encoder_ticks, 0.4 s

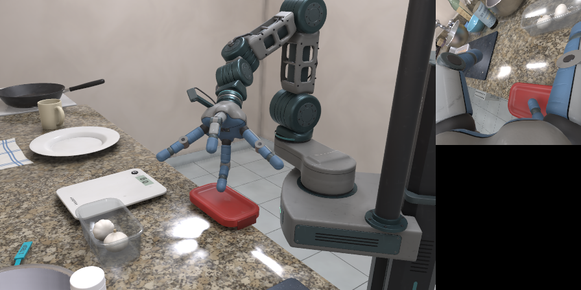R joints 54 -92 -8 137 -41 7 152, 308 264 122, 0 83 -56, -2 -56 -83, 129, tips 0 -73 158, 124 0 138, 0 75 157, -124 0 138. Torso joints 538. Camera 161 985 452, 18 -92 -36, -98 -20 0
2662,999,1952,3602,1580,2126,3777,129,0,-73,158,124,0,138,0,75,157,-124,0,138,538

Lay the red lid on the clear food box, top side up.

2918,985,1960,3738,1400,2098,3602,97,0,-56,158,124,0,139,0,57,158,-124,0,138,538
